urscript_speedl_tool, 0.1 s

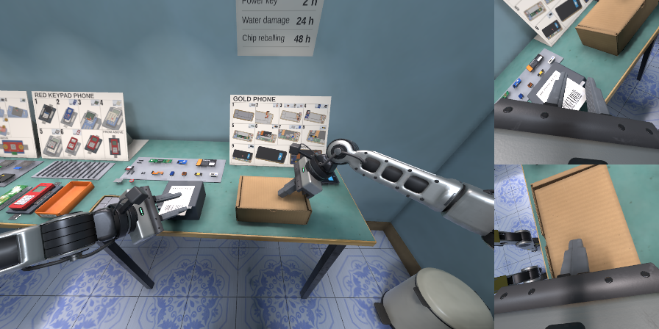R 111 409 366, -59 81 8, 14 0 99, 0. L -184 374 299, 53 48 70, 43 56 -71, 31. Base. Head 3 39. Camera 495, 0 63 78, 100 0 0

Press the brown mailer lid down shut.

speedl(in_tool([0.000, 0.000, 0.000, 0.00, 0.00, 0.00]), a=5) # right
rq_move(255) # right
speedl(in_tool([-0.024, 0.002, -0.028, 0.11, 0.19, 0.32]), a=5) # left
rq_move(184) # left
set_base([0.000, 0.000, 0.00])
set_head([0.00, 0.00])
